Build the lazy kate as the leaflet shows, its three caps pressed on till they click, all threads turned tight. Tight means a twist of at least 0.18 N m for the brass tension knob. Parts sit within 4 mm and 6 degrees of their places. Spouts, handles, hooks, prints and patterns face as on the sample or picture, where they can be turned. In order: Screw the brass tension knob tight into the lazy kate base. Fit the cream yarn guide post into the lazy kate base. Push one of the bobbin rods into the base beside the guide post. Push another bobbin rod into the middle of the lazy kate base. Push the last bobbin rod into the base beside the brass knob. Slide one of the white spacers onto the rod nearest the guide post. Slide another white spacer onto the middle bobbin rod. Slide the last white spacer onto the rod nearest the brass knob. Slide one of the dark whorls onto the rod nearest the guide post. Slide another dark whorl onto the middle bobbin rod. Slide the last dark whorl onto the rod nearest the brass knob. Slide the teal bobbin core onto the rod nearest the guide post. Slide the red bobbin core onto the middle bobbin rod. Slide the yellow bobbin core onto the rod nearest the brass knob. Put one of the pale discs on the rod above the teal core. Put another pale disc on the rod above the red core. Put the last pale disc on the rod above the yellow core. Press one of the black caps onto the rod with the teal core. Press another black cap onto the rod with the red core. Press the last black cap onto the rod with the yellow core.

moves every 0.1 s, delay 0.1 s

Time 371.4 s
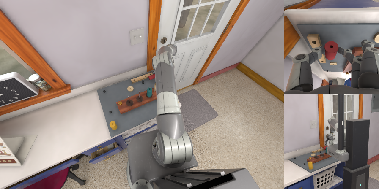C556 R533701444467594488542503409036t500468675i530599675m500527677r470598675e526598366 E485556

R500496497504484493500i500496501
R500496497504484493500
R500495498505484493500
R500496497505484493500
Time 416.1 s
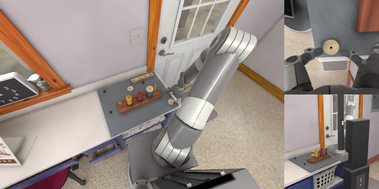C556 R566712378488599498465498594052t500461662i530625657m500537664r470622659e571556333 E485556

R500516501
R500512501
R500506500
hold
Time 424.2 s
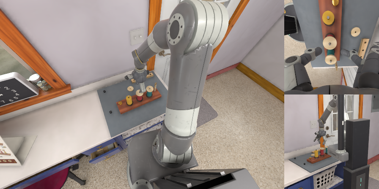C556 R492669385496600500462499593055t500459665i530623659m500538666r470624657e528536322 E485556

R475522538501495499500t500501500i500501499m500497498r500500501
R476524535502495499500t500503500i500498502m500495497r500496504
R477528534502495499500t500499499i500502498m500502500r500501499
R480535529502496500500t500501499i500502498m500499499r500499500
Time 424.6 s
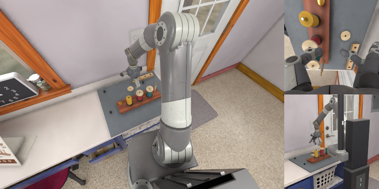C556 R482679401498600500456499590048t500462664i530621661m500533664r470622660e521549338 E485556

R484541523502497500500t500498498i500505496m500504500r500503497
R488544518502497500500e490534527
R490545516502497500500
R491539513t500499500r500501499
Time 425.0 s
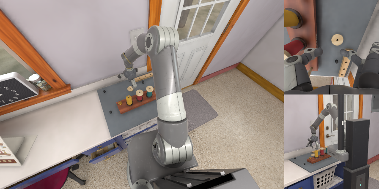C556 R475696411499600501451499587052t500461662i530624658m500536664r470624657e516564350 E485556

R492532510502499500500
R495522507502499500500
R497514505
R499506503
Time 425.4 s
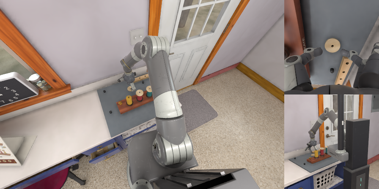C556 R472709415499600502449498586053t500461662i530625657m500537664r470624657e513573354 E485556

R500502500
hold
hold
hold
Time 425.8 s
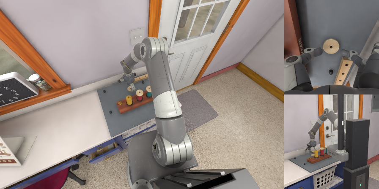C556 R472710415499600502449497586053t500461662i530625657m500537664r470624657e513573354 E485556

R500508500
R500515501
R500516501
R500512500
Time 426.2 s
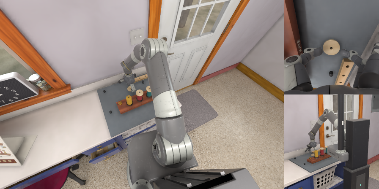C556 R472715415499600502449498586053t500461662i530625656m500537664r470624657e512576356 E485556

R500506499
hold
hold
Rm500495496
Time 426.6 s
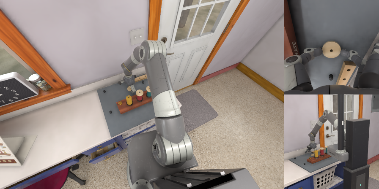C556 R472716415499600502449497586053t500460662i530625656m500537664r470624657e512577356 E485556

hold
hold
Rt500503499i500498501m500500502r500499501
Rt500506498i500494505m500498501r500496504
Ri500493506m500497501r500494505
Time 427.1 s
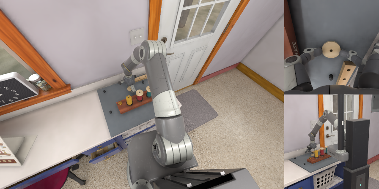C556 R472716415499600502449497586050t500461662i530624658m500534662r470624657e512577356 E485556

Rt500504498i500493506m500497499r500492506
Ri500492506m500496499r500492506
Ri500492506r500493505
hold
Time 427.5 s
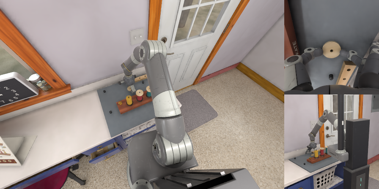C556 R472716415499600503449497586049t500462660i530615665m500535662r470616664e512577356 E485556

Ri500495503r500495504
R500496500
R500488499
R501475495m500494498r500497502
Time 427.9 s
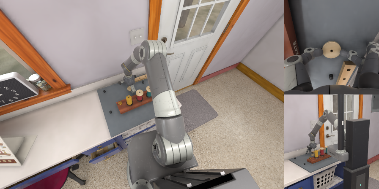C556 R472714415499600503449497586049t500463660i530609669m500535663r470610668e512575355 E485556

R503463489t500504499i500497502r500496502
R504458483i500495503m500492497r500495503
R504457479t500505499i500493504r500494503
R504457477499499500500i500492504m500491496r500493504
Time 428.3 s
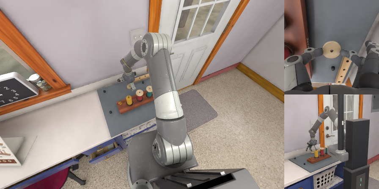C556 R473699410499600503450497586048t500463660i530606670m500535663r470606670e515560347 E485556

R505458475i500493504r500492504
R506462471i500494503r500493504
R507469465t500505498i500495503r500494503
R507475460
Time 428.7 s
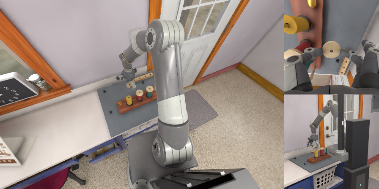C556 R476682398498600503449497586048t500463660i530598675m500535662r470598675e519545333 E485556

R507480458e510475468
R508485460
R507491466
R505496474
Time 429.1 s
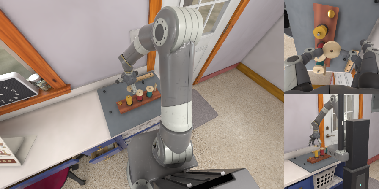C556 R479673378498600503449496586048t500463660i530595676m500535662r470595676e523535320 E485556

R503501483
R502502491
R501501497
hold
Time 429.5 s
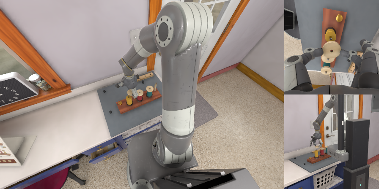C556 R480673373499600502449497586048t500463660i530595676m500535662r470595676e523534317 E485556

hold
hold
hold
R494503495501500501500
R488507490502500502500
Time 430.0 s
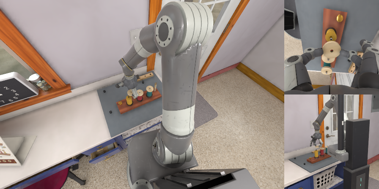C556 R479674373498600503449497586048t500463660i530595676m500535662r470595676e523534316 E485556

R487508489502500503500
R489506492502500502500
R494505496
R498504499
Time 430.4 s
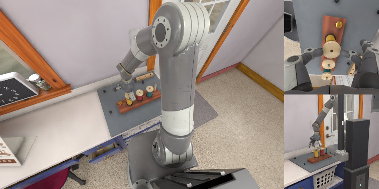C556 R474677369496600505449493586048t500463660i530595676m500535662r470595676e521534316 E485556

R500504500500500501500
R501504500
R500504499
R500504499
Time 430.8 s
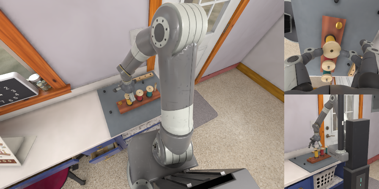C556 R474679369495600505449493586048t500463660i530595676m500535662r470595676e521535317 E485556

R500503500
hold
hold
R500504500
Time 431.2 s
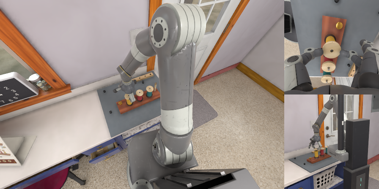C556 R474680369495600505449493586048t500463660i530595676m500535662r470595676e520535318 E485556

R501508500
R501509500
R500508500t500504499i500499500m500492497
Rt500501500i500499500m500497499
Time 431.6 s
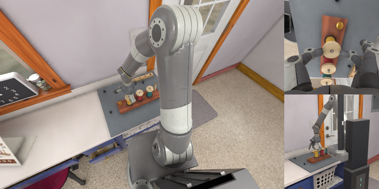C556 R475684369495600505449493586048t500463660i530595676m500535662r470595676e519536321 E485556

R500502500t500499500i500501500m500501501
Rt500498502i500501500m500502504
Rt500497506m500504507
hold
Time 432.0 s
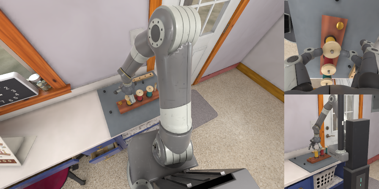C556 R475684369495600506449492586055t500460663i530596676m500538667r470595676e519537321 E485556

hold
Rt500499502m500500502
Rt500501500
Rt500501499
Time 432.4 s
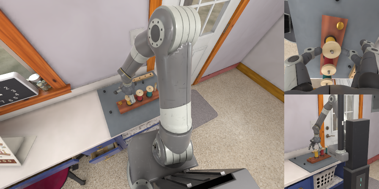C556 R475684369495600505449493586057t500459667i530596676m500540670r470595676e519537321 E485556

Rt500500499m500499499
hold
hold
R500489500
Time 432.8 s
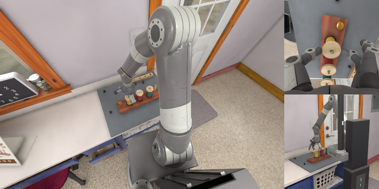C556 R475684369495600505449493586057t500459666i530596676m500539669r470595676e519537321 E485556

R500476500
R499463499i500503498r500504498
R494460497501501499500t500501498i500529481m500497494r500529481
R481488493501503497500t500511492m500489492r500529481
